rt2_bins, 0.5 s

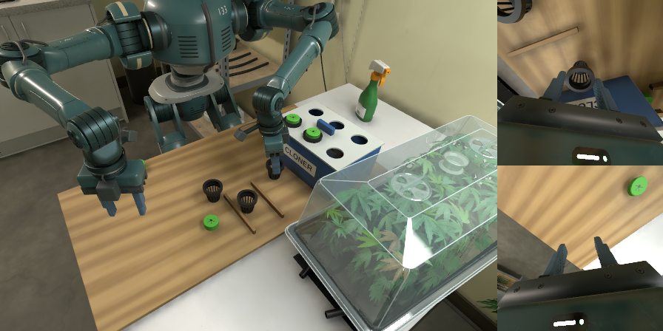R 520 -396 164, 0 0 -100, 49 87 0, 52. L 490 16 78, 6 14 -99, -88 48 1, 53. Base. Camera 1003 -400 681, -61 39 -68, 53 85 1

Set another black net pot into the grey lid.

0 128 128 128 128 128 128 135 130 143 212 128 129 133 137 128 128 128
